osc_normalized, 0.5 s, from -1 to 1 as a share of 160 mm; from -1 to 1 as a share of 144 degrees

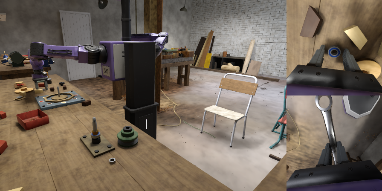R 442 -234 181, 0 0 -100, -57 82 0, 19. L 504 506 12, 0 0 -100, -12 99 0, 52. Base. Camera -1027 649 379, 77 -56 -30, -59 -81 -1

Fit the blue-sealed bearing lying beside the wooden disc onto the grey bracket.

[0.000, 0.000, 0.000, 0.000, 0.000, 0.000, 0.97, 0.001, 0.002, 0.072, 0.000, 0.000, 0.000, 0.50, 0.000, 0.000, 0.000]
